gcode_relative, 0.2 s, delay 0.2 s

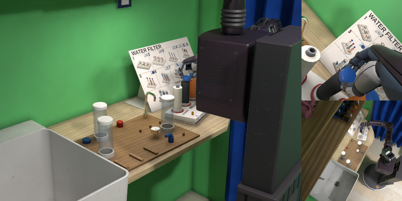R 479 -484 168, 18 4 -98, 97 14 18, 26, tips 12 19 104, 20 57 105, 5 58 105, -8 35 47, -18 35 43. Base. Camera -425 1012 733, 55 -75 -36, -81 -59 0

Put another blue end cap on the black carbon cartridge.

G91 G1 X0.9 Y0.5 Z-1.0 A-0.3 B4.2 C0.1 S11.3
